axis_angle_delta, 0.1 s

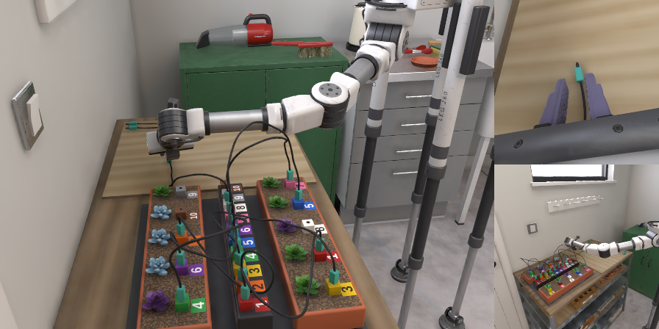R 880 -29 61, -7 -76 -65, -100 8 0, 24. Base. Camera 1076 1047 609, -32 -81 -48, -93 37 -1

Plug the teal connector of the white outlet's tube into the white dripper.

position: -0.1 -0.9 -1.1; rotation: 0.70 -0.71 -0.06 0.1
base: 0.0 0.0 0.0
